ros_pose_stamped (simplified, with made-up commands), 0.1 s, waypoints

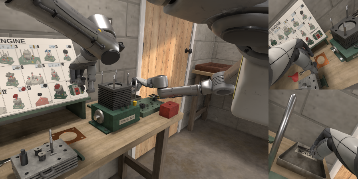R 817 -301 66, 55 25 -80, 82 -1 57, 0, tips 17 39 133, 20 50 130, 7 49 68, -11 46 60. L 575 183 221, 0 0 -100, -100 1 0, 11, tips 16 -31 123, 18 -70 124, 7 -47 81, -11 -43 72. Base. Camera 42 512 422, 64 -71 -29, -73 -68 6
right_pose: {position: {x: 0.8171, y: -0.3011, z: 0.0664}, orientation: {x: 0.645, y: 0.695, z: 0.295, w: 0.120}}
right_gripper: {position: 0.0000}
right_thumb: {thumb_x: 0.0168, thumb_y: 0.0392, thumb_z: 0.1330}
right_index: {index_x: 0.0196, index_y: 0.0505, index_z: 0.1300}
right_middle: {middle_x: 0.0071, middle_y: 0.0487, middle_z: 0.0678}
right_ring: {ring_x: -0.0107, ring_y: 0.0463, ring_z: 0.0602}
left_pose: {position: {x: 0.5751, y: 0.1827, z: 0.2207}, orientation: {x: 0.705, y: -0.709, z: 0.001, w: 0.002}}
left_gripper: {position: 0.0112}
left_thumb: {thumb_x: 0.0164, thumb_y: -0.0312, thumb_z: 0.1227}
left_index: {index_x: 0.0178, index_y: -0.0702, index_z: 0.1236}
left_middle: {middle_x: 0.0071, middle_y: -0.0470, middle_z: 0.0806}
left_ring: {ring_x: -0.0105, ring_y: -0.0435, ring_z: 0.0717}
base: {forward: 0.0000, left: 0.0000, turn_left: 0.000}

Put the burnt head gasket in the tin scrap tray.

right_pose: {position: {x: 0.8200, y: -0.3022, z: 0.0645}, orientation: {x: 0.647, y: 0.696, z: 0.290, w: 0.116}}
right_thumb: {thumb_x: 0.0168, thumb_y: 0.0432, thumb_z: 0.1315}
right_index: {index_x: 0.0200, index_y: 0.0480, index_z: 0.1285}
right_middle: {middle_x: 0.0071, middle_y: 0.0483, middle_z: 0.0677}
right_ring: {ring_x: -0.0106, ring_y: 0.0458, ring_z: 0.0603}
left_pose: {position: {x: 0.5749, y: 0.1836, z: 0.2214}, orientation: {x: 0.705, y: -0.709, z: 0.002, w: 0.002}}
left_gripper: {position: 0.0104}
left_thumb: {thumb_x: 0.0163, thumb_y: -0.0309, thumb_z: 0.1223}
left_middle: {middle_x: 0.0071, middle_y: -0.0471, middle_z: 0.0808}
left_ring: {ring_x: -0.0105, ring_y: -0.0435, ring_z: 0.0719}
base: {forward: -0.0001, left: -0.0005, turn_left: 0.000}
